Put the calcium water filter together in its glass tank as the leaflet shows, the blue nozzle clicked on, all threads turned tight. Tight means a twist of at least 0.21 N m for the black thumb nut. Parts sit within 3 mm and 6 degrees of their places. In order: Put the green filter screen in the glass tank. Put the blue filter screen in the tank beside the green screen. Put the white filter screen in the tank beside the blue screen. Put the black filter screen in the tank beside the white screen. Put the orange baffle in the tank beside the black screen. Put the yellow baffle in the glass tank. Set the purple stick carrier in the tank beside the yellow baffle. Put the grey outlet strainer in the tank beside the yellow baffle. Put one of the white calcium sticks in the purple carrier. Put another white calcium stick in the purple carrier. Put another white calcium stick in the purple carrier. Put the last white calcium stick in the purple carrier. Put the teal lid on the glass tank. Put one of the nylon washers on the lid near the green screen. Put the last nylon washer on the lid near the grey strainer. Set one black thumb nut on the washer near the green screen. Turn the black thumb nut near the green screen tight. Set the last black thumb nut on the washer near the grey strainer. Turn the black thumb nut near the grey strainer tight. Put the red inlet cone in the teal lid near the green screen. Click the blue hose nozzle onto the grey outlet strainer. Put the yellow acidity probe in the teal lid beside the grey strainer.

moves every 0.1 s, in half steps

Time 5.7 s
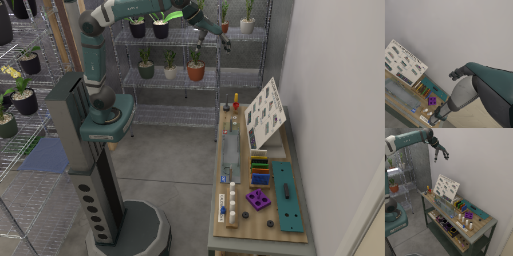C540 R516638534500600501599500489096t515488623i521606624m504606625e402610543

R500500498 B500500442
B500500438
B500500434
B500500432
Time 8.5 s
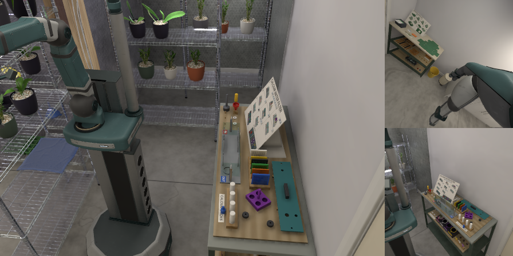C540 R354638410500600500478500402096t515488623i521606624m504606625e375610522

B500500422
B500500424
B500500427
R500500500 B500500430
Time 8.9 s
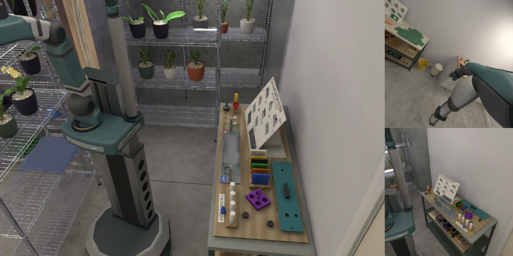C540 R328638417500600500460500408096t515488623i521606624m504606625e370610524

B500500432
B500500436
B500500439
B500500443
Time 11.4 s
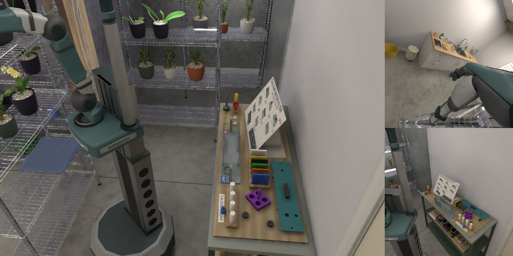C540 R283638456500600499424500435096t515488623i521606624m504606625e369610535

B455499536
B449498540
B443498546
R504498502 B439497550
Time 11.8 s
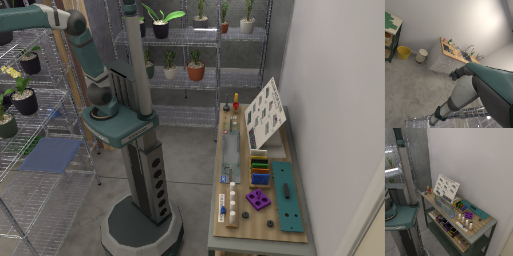C540 R308638459501600499432500427096t515488623i521606624m504606625e385610548

R502498502 B435497552
B431496556
B429496557
B427496559
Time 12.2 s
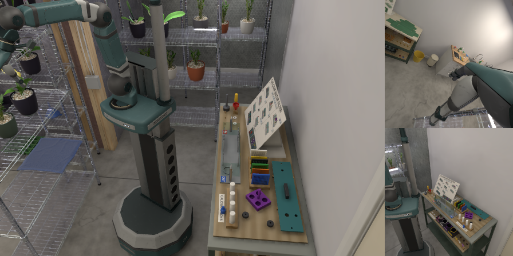C540 R344638467501600500444500417096t515488623i521606624m504606625e406610568

R500500500 B425496558
B425496559
B426496560
B427496559
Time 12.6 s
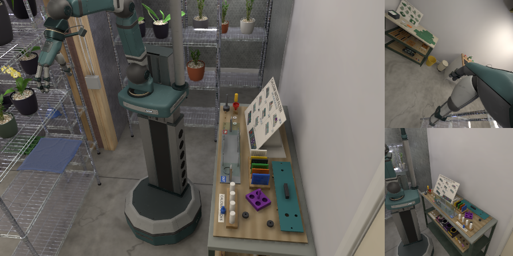C540 R385638486501600499461500408096t515488623i521606624m504606625e424610594

B429496557
B432496554
B436496551
B441497546
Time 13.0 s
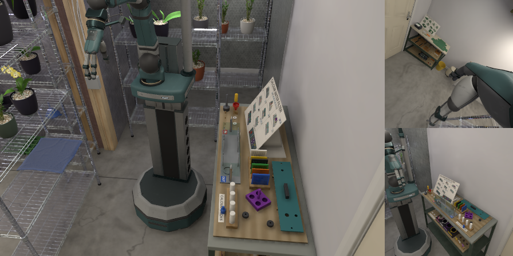C540 R416638507501600500477500403096t515488623i521606624m504606625e437610620

B446497542
B451498538
R498500498 B457498533
B464498528
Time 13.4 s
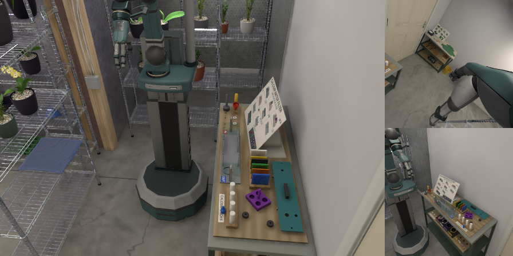C540 R435638526501600500488500401096t515488623i521606624m504606625e443610640

B471499523
R498502496 B479499515
B487499509
B494499506
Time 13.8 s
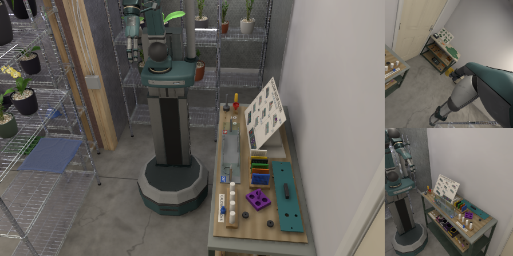C540 R443638535501600500493500400096t515488623i521606624m504606625e446610649

hold
hold
hold
hold
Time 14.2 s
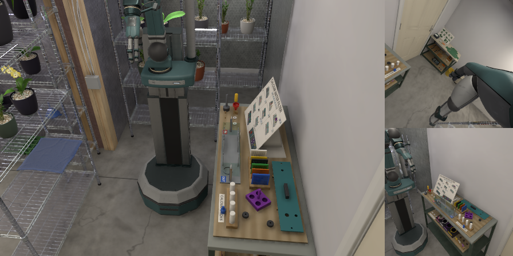C540 R443638535501600500494500400096t515488623i521606624m504606625e446610650

hold
hold
hold
hold
Rm500499500 B500500500
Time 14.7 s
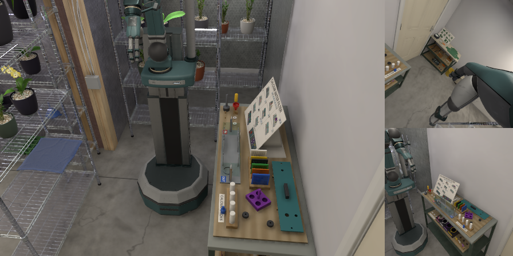C540 R444638535501600500494500400096t515488623i521606624m504606625e446610650

Ri498500500m500488501
Ri496500500m500457488
Ri495500500m501441464
Ri496500500m502454454
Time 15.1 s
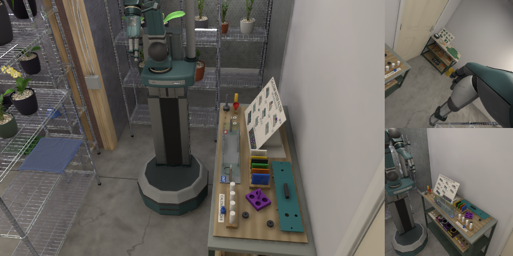C540 R444638535501600500494500400083t515488623i518606624m504566615e446610650

Rm502478463
Rm501495483
Rm500498493
Rm500499495
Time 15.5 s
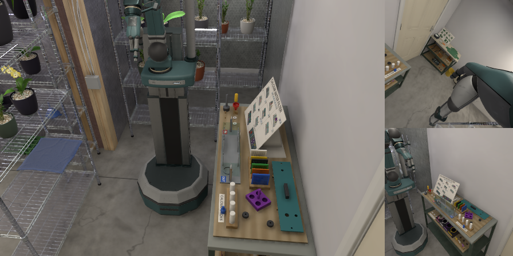C540 R444638535501600500494500400072t515488623i516605624m506544577e446610650

R508508498t500510501i500485501
R524524493498498498500t500512501i500483501
R542542487496498494500t500513501i500485501
R560560483496498492500t500512500i500487500
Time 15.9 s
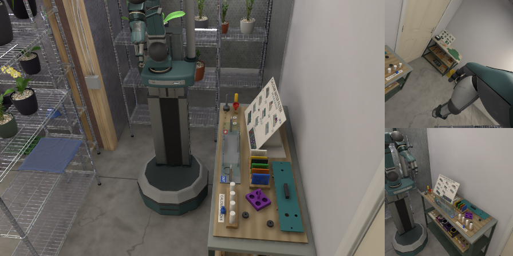C540 R450644533503600498495498400050t515500624i516588625m506543574e446610650

R572572480496496490500t500513500i500487500
R579576478494496490500t500513500i500488500
R579576478494496490500t500512500i500488500
R579576478494496488500t500511500i500488500
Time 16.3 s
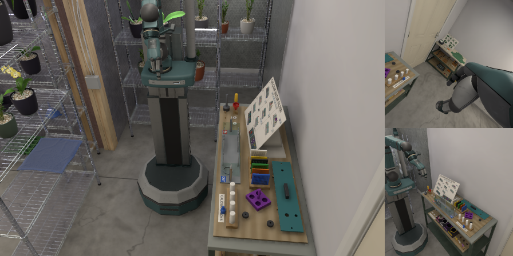C540 R463658529509599496497496400031t515513624i516575625m506543574e447610648

R579576478496498488500t500509500i500488500
R579576478496498488500t500509500i500495500
R579576478496498488500t500510500i500495500
R579578478496498488500t500501500i500498500
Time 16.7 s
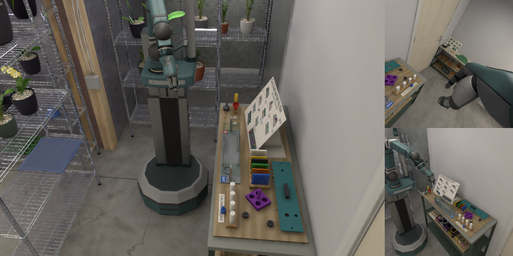C540 R481676524519598493499493400013t515526625i516565626m506543574e449611642

R579576478496498488500t500501499i500494499m500500498
R579576478496498488500t500502500i500499500m500500501
R578576480496498488500t500505499i500496499m500500499
R576576480498500488500t500502500i499501500m500500501
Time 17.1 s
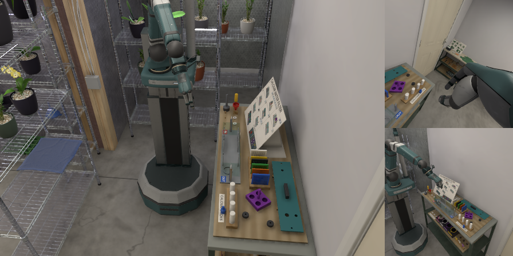C540 R498692519527596492500491400009t515528624i516561625m506543574e454614632

R577576478498500486500i499500500
R577576476498500486500t500502500i500498500m500500499
R577576478498500486500t500500501i500501500m500500501
R577576478498500486500t500503499i500497499m500500499
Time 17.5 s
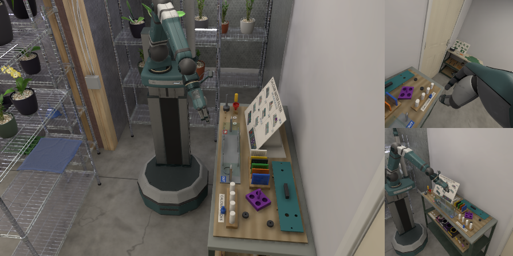C540 R514708514536593491499491400008t515529624i516561625m506543574e461620620

R577576478498500486500t500502500i500502500m500500501
R577576478500500486500
R575576478500502486500
R575576478500502486500
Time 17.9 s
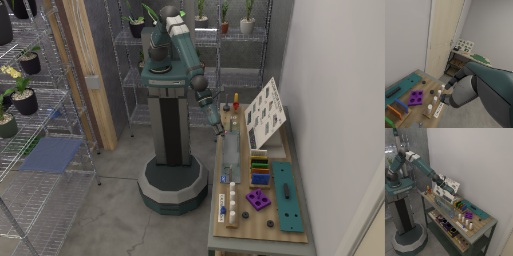C540 R530724509544589491497492400007t515531624i516562625m506543574e470629609

R575576478500502486500
R575576478500502486500
R575578478500502486500
R575576476500502486500
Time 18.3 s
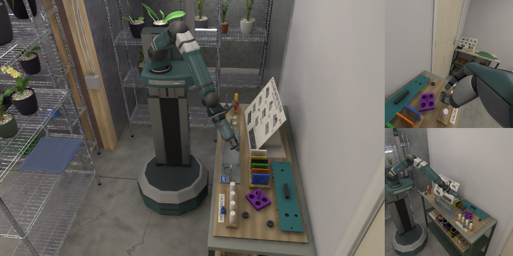C540 R546740505553585492495493400007t515531624i516562625m506543574e480643599

R575576476500502486500
R573576476500502486500
R573576476500502486500
R573576476500502486500
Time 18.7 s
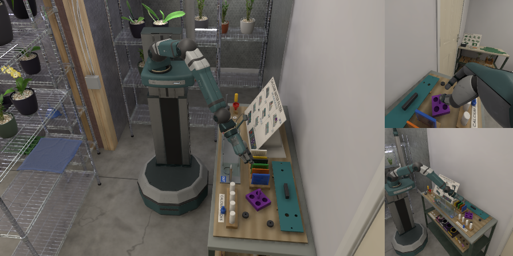C540 R562756500560579492494495400007t515531624i516562625m506543574e489662592

R573576476502502486500
R575576476502504486500
R567570475502504486500
R552556481500502488500
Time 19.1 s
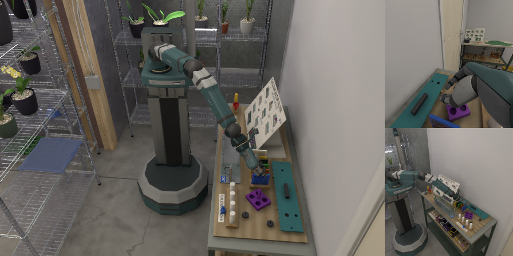C540 R577771495567574493491498400007t515531624i516562625m506543574e496687589

R532534487500502492500
R514514492
hold
hold
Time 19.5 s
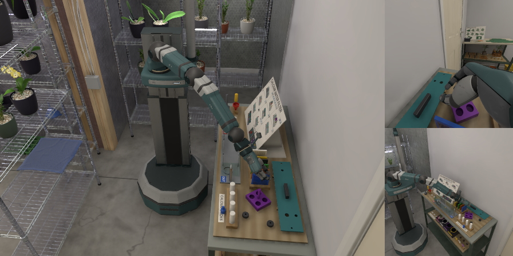C540 R580774494569572492491498400007t515531624i516562625m506543574e497698589

hold
hold
hold
R498498500
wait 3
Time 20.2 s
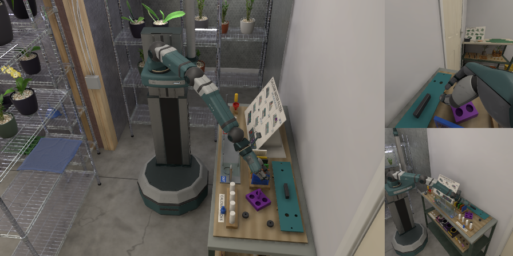C540 R580774494569572492491498400007t515531624i516562625m506543574e497698589

B497500499
B485500498
B469500496
B454500493
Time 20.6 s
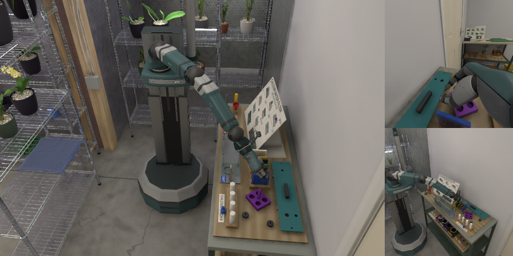C540 R580774499569572493491499400007t515531624i516562625m506543574e498698595

B447501490
B448501490
B457501493
B471500497
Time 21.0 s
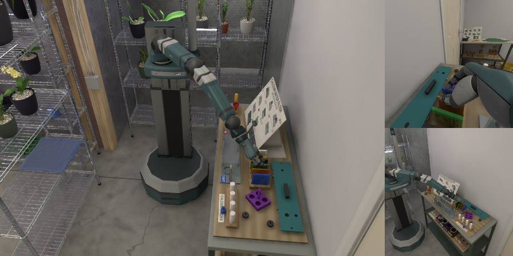C540 R578773516569572491488498401007t515531624i516562625m506543574e497698615

hold
hold
R498504494
hold
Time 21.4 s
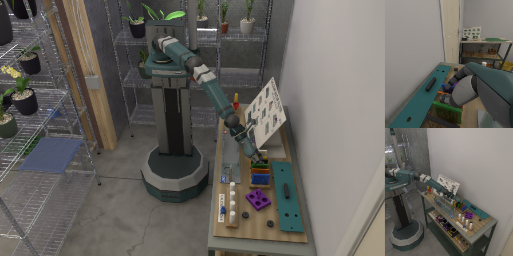C540 R577774519569572490488498401007t515531624i516562625m506543574e497698617

hold
hold
hold
hold
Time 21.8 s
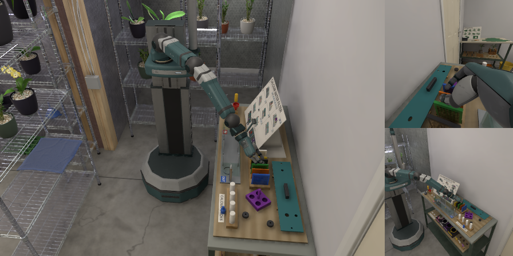C540 R577774520569572490488498401007t515531624i516562625m506543574e497698617

hold
hold
hold
hold
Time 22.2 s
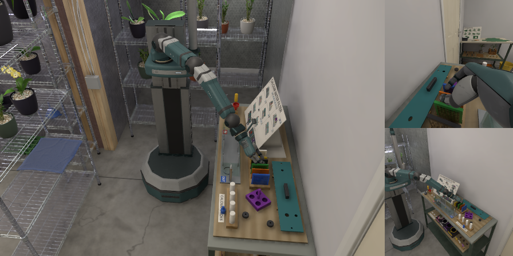C540 R577774520569572490488498401007t515531624i516562625m506543574e497698618

hold
hold
R500516508
R502532514
R502536516500498500500
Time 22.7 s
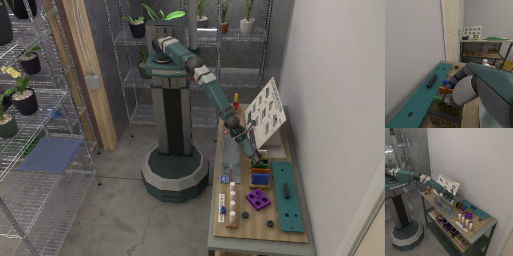C540 R578778522569572491488498401007t515531624i516562625m506543574e497699618

R502526510
R500524506
R500524504
R500520502
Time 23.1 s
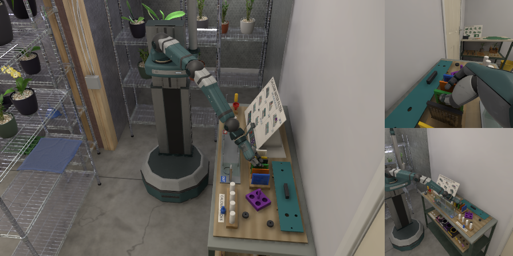C540 R578783523569572491489498401007t515531624i516562625m506543574e498703618

R500518500
hold
R498504500
hold
Rt500504500i500497500
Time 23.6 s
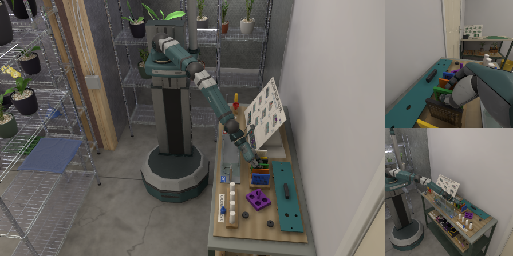C540 R578785523569572491489498401007t515531624i516562625m506543574e497706618

hold
Ri500497500
Rt499504500i500496500
hold
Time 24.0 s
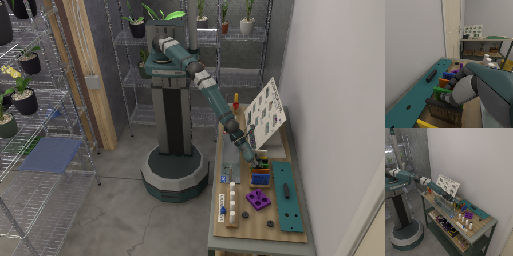C540 R578785523569572491489498401001t515535624i516559625m506543574e497706618

Rt500504500i501496500
Rt500501500i500499500
Rt501503499i501497499m500500499
Rm500500497
Rt500504499i500496499
Ri500496499m500500497
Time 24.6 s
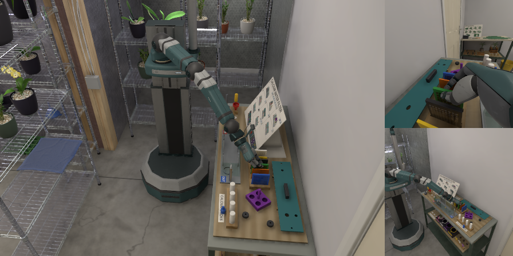C540 R578785523569572491489498401000t515537624i516557625m506543572e497706618

Rm500500497
hold
R500488500
R500468500
R500456500
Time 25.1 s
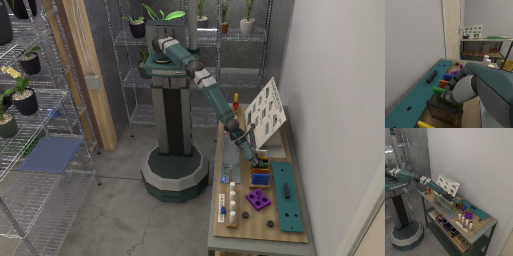C540 R578782523569572491489498401000t515537624i516556625m506544569e498703618

R500458500
R500462500
R500464500
R500450500
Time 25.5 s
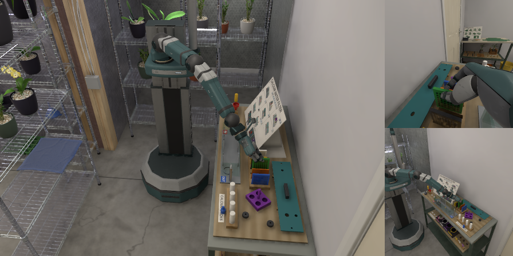C540 R578774523569572491489498401000t515537624i516556625m506544569e498694618

R500426500
R500416500
R500426502
R500452502
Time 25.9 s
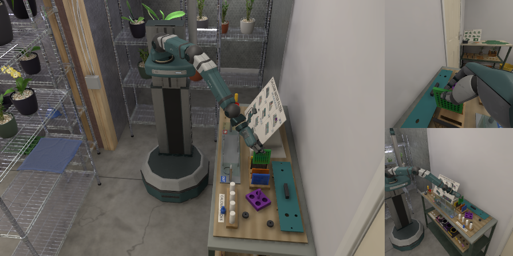C540 R578761523569572491489498401000t515537624i516556625m506544569e497681619

R500478500
hold
R500500500
hold
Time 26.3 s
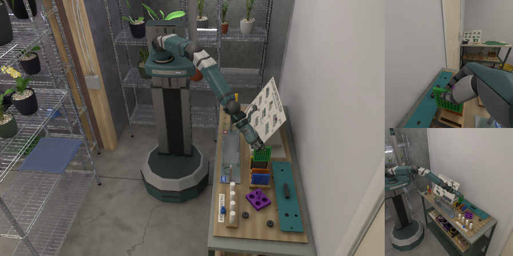C540 R578756523569572491489498401000t515537624i516556625m506544569e497679619

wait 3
R500500502
hold
R500500500
hold
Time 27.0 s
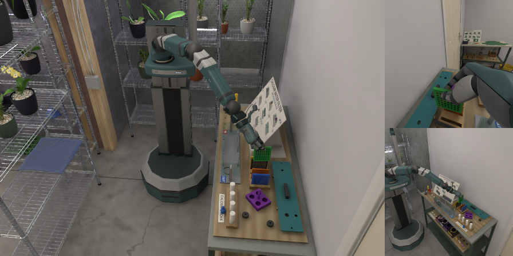C540 R578756523569572491489498401000t515537624i516556625m506544569e497679619

R500500500 B499500500
B490500500
B475500500
B461500499
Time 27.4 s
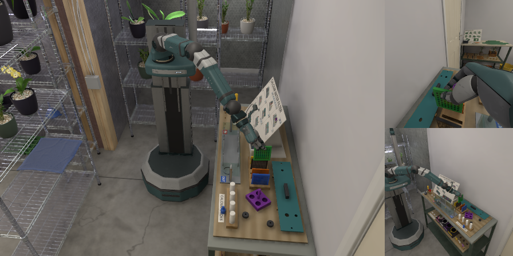C540 R579757527569572492489499401000t515537624i516556625m506544569e498679624

Rt502504499m500500499 B457500498
B463500498
B478500499
hold
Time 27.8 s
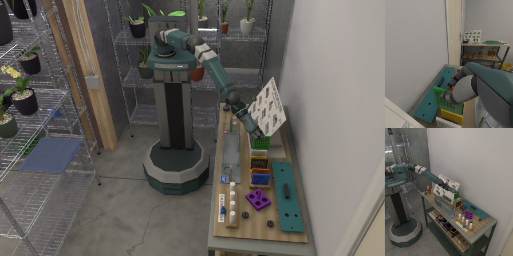C540 R580756543569572491489498401000t516537624i516556625m506544568e499679638

hold
hold
hold
hold
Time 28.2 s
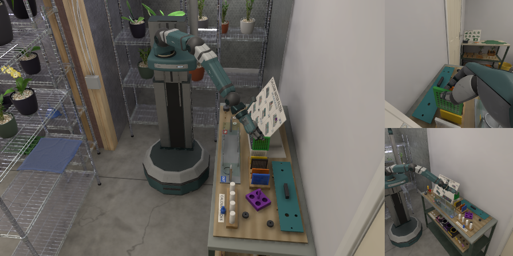C540 R579756542569572491489498401000t516537624i516556625m506544568e499679638

hold
hold
hold
R498498504
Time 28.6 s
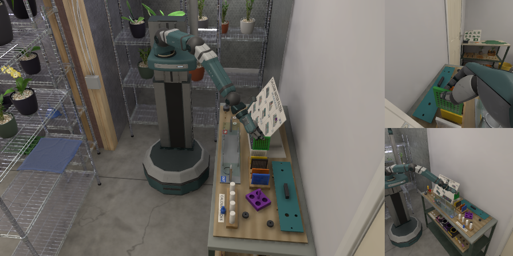C540 R580756542569572491489498401000t516537624i516556625m506544568e499679638

R486498522
R471496541500502498500t500504499
R457492567502502496500
R448492585502502496500
